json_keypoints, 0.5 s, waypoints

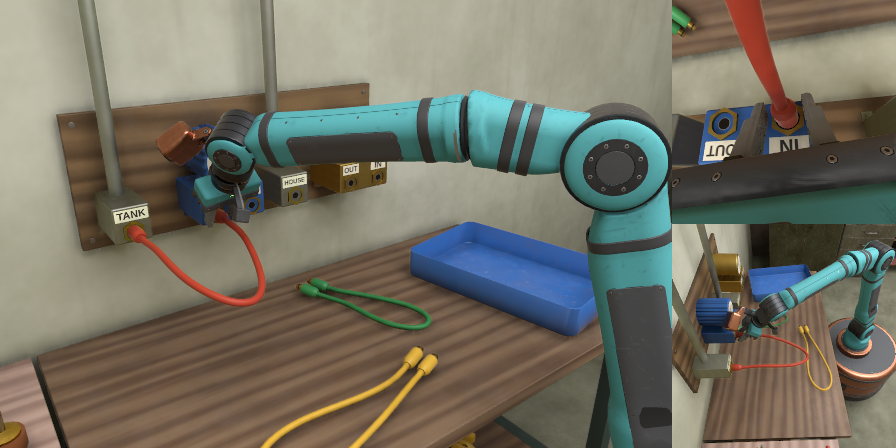R 821 308 1011, 61 -13 -78, 7 99 -11, 38. Camera -102 778 1392, 72 -59 -37, -64 -77 -1
{"arm": {"points": [747.6, 323.4, 1104.7, 818.8, 279.6, 1013.9, 822.7, 337.0, 1007.7]}}

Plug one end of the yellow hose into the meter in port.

{"arm": {"points": [723.4, 325.2, 1123.5, 793.1, 276.6, 1032.6, 799.1, 342.3, 1026.2]}}
